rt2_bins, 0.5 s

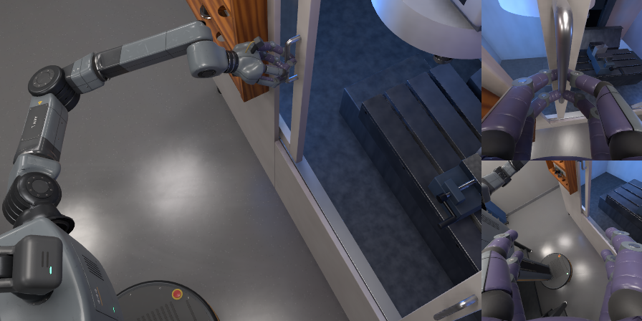R 387 -291 1495, 18 78 -61, 89 -39 -24, 151, tips 22 -87 176, 22 87 176, -22 87 176, -22 -87 176. L 809 359 1343, 85 -12 -52, -14 -99 0, 0, tips 23 8 175, 22 -5 175, -22 -10 174, -22 11 174. Camera 380 -384 2626, 13 38 -91, 89 -44 -6

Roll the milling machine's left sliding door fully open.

0 128 128 128 128 128 128 0 128 128 128 128 128 128 128 128 128 128 128 128 129 139 128 127 127 129 255 128 128 128 128 128 128 128 128 128 128 128 128
